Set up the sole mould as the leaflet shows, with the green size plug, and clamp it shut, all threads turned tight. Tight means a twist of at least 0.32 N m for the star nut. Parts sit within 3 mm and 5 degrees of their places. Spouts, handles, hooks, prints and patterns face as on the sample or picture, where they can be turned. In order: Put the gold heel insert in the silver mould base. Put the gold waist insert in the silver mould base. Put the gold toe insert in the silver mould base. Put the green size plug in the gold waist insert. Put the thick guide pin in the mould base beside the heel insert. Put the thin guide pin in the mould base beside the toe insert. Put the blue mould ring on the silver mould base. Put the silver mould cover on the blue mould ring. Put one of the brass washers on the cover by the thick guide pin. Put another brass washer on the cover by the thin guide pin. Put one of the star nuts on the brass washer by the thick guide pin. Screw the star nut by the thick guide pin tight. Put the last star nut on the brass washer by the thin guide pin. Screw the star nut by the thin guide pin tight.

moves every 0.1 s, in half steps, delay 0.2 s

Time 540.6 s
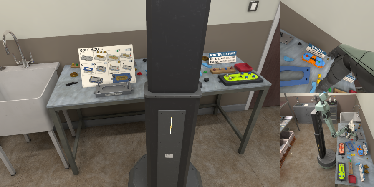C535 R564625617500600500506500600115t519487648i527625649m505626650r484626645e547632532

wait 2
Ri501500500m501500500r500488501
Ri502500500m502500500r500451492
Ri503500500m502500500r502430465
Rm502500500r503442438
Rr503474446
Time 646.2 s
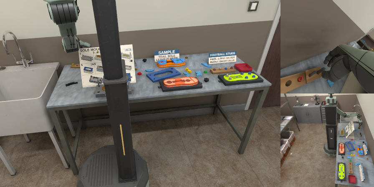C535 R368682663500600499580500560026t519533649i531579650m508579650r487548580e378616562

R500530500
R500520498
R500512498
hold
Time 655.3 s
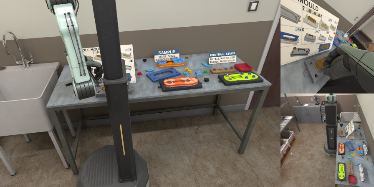C535 R413676547500600499580500560005t519544649i531569650m508568650r487552567e426629448

hold
hold
hold
R498504500500500498500
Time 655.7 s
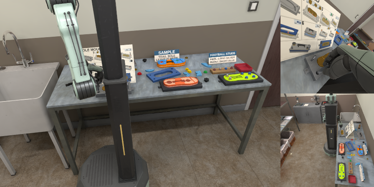C535 R413679547500600499580500560005t519544649i531569650m508568650r487552567e426629447

R496510499501500496500
R496512499
R498510500
R500510500
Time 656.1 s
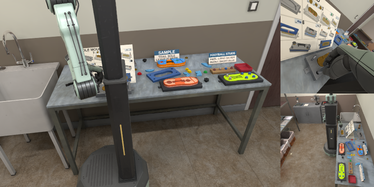C535 R413681547502600500580499560005t519544649i531569650m508568650r487552567e428629448

R500510500
R500514500
R500516500
R500514498
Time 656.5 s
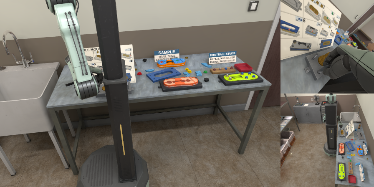C535 R412683547502600500580498560005t519544649i531569650m508568650r487552567e428629448

hold
hold
R500518500
R500526500
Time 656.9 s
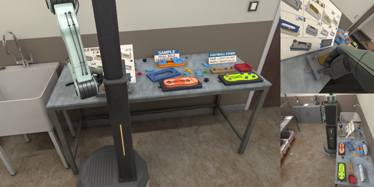C535 R412684547502600500580498560005t519544649i531569650m508568650r487552567e428629448

R500530498t502515495i499493498
R501536496496500501500
R501538496
R499538496
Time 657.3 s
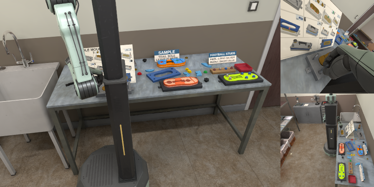C535 R412686548502600500580498560004t520545648i531569650m508567649r487552567e427629449

R499540496498500500500
R500540498
hold
hold
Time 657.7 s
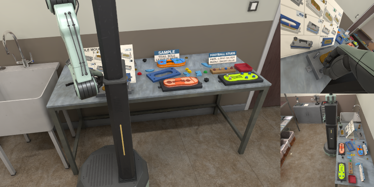C535 R412689547502600500580498560004t520545648i532569650m508567649r487552567e427629449

hold
R498516498t501507498i499496499m500497499
R500506498t500499500i500499500m500499500
R500502500i500500499m500500499
R500500498i500501500m500501500
